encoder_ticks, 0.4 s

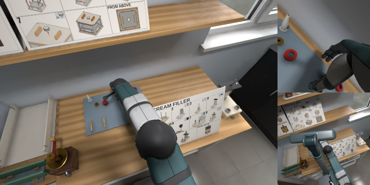R joints -96 60 61 21 0, -28 744 101, 0 0 -100, -9 100 0, 69, tips 15 4 124, 21 89 125, 4 89 125. Torso joints 706. Base. Head 72 54. Camera -39 243 787, 18 55 -81, 95 -31 0
961,2736,2746,2287,2050,69,15,4,124,21,89,125,4,89,125,706,0,0,2048,2863,2666

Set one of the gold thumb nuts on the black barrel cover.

962,2735,2747,2287,2050,69,15,4,124,21,88,125,4,89,125,706,-79,0,2055,2862,2666
